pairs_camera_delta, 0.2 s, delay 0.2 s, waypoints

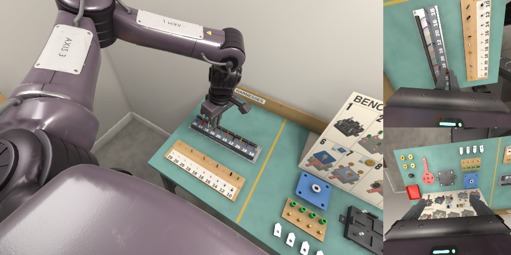R 534 124 304, 0 58 81, -82 -47 33, 110. L 84 -17 648, 0 59 81, -76 53 -38, 7. Base. Head 35 54. Camera 643, 0 -58 -81

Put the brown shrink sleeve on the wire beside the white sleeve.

R: position x=+0 y=+1 z=-1 rotation rx=+0.1 ry=+0.1 rz=+0.0 | L: position x=+6 y=-22 z=+21 rotation rx=+0.2 ry=+0.4 rz=+0.4 grip=-1 | base forward=+0 left=+0 turn_left=+0.0 | head pan=-0.1 tilt=+0.0
